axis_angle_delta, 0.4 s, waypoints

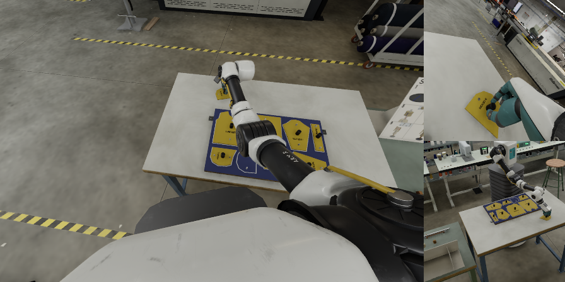R 683 -211 876, 4 1 -100, 98 17 4, 6, tips 15 31 124, 15 60 126, 6 44 75, -10 40 66, -22 39 59. Base. Camera 63 -16 1489, 48 -10 -87, -20 -98 0

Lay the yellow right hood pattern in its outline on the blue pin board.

position: 0.0 0.0 1.0; rotation: 0.03 0.67 0.75 0.7; gripper: 0.0; thumb: 0.1 1.1 -0.3; index: 0.2 -1.0 -0.4; middle: 0.0 0.0 -0.4; ring: 0.0 0.0 -0.3; little: 0.1 0.0 -0.3
base: 0.0 0.0 0.0
